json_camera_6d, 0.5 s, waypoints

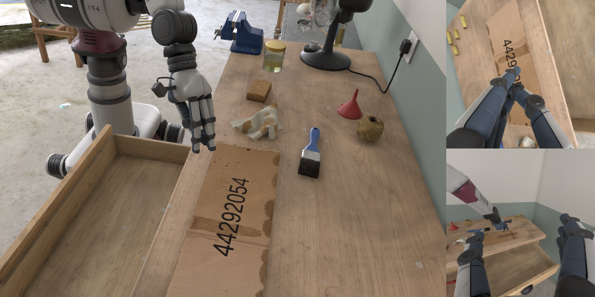R -443 -373 688, 79 47 -39, -57 34 -75, 126, tips 0 -75 145, 23 74 147, 0 74 147, -23 74 147. L -54 -19 759, 19 97 16, -77 5 63, 0, tips 0 -20 140, 23 -9 155, 0 -33 158, -23 -9 155. Camera 1486, 6 -78 -62
{"right": {"position": [-0.443, -0.373, 0.688], "rotation": [0.215, -0.816, -0.536, -0.571, 0.340, -0.747], "gripper": 0.126, "thumb": [0.000, -0.075, 0.145], "index": [0.023, 0.074, 0.147], "middle": [0.000, 0.074, 0.147], "ring": [-0.023, 0.074, 0.147]}, "left": {"position": [-0.054, -0.019, 0.759], "rotation": [-0.606, 0.244, -0.757, -0.771, 0.053, 0.634], "gripper": 0.000, "thumb": [0.000, -0.020, 0.140], "index": [0.023, -0.009, 0.155], "middle": [0.000, -0.033, 0.158], "ring": [-0.023, -0.009, 0.155]}}

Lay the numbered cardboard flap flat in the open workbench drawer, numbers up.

{"right": {"position": [-0.443, -0.373, 0.687], "rotation": [0.215, -0.816, -0.536, -0.570, 0.341, -0.747], "gripper": 0.126, "thumb": [0.000, -0.075, 0.145], "index": [0.023, 0.074, 0.147], "middle": [0.000, 0.074, 0.147], "ring": [-0.023, 0.074, 0.147]}, "left": {"position": [-0.055, 0.065, 0.686], "rotation": [-0.587, 0.231, -0.776, -0.663, 0.413, 0.625], "gripper": 0.000, "thumb": [0.000, -0.031, 0.130], "index": [0.023, -0.010, 0.155], "middle": [0.000, -0.026, 0.158], "ring": [-0.023, -0.010, 0.155]}}
